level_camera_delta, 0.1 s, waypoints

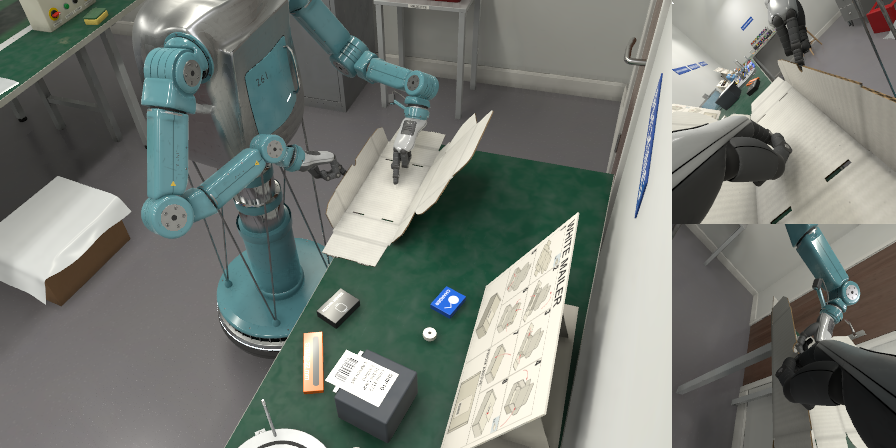R -117 1035 1205, 30 94 -15, 79 -15 59, 0, tips 34 79 93, 21 102 125, 5 40 64. L 73 1071 1300, -2 100 -9, 39 9 92, 0, tips 33 -79 92, 20 -102 125, 5 -40 64. Base. Camera 1880, -7 69 72, 99 10 0

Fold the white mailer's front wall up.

R523492490507501512500t500500500i499507497m500500500 L498509502505501499500t500500499i502501501m500500500 B500500500
